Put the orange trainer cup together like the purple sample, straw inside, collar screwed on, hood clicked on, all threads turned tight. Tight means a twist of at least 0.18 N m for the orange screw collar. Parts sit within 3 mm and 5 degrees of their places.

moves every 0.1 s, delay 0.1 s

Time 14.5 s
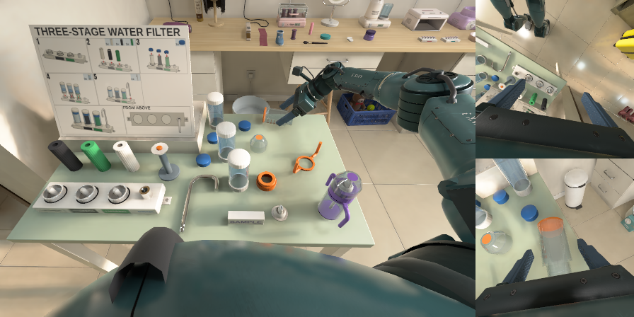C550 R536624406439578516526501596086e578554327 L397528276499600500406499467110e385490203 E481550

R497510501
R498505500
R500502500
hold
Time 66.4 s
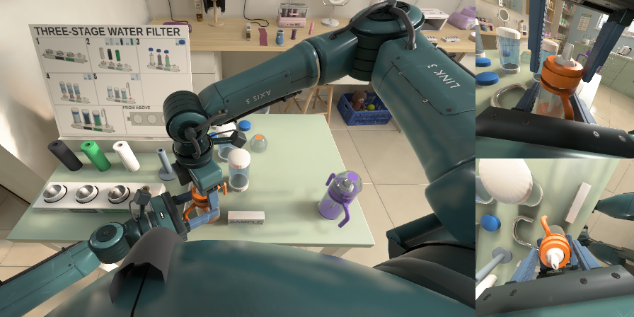C550 R479605315500600500569500427067e550532334 L482617316583519553554500416057e387588234 E481550

R499500500499458500500
R500500500499450501500
R500500500499447501500e501499500
R500500500499447500500
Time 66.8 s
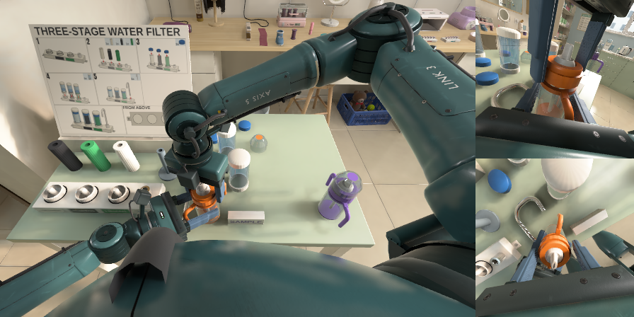C550 R479605315500600500599500484067e550532334 L482617316583519553554500416057e387588234 E481550

R500500500499446500500
R500500500499446500500
R500500500499447500500e499497500
R499500500499447501500
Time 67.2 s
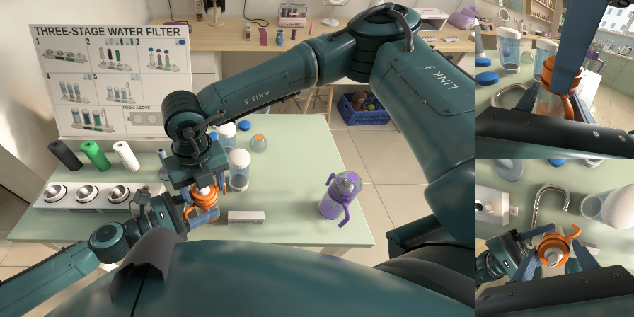C550 R479605314501600500579500561067e549532334 L482617316583519553554500416057e387588234 E481550

R499500500499447501500
R500500500499447500500
R500500500499446500500
R500500500499446500500e500498500
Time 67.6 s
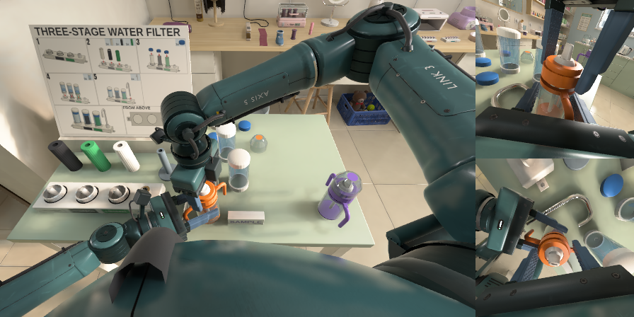C550 R479605314500600500499500600067e549533334 L482618316583519553554500416057e387588234 E481550

R500500500499447500500
R500500500498447500500
R500500500498447500500
R500500501499447501500e502498500
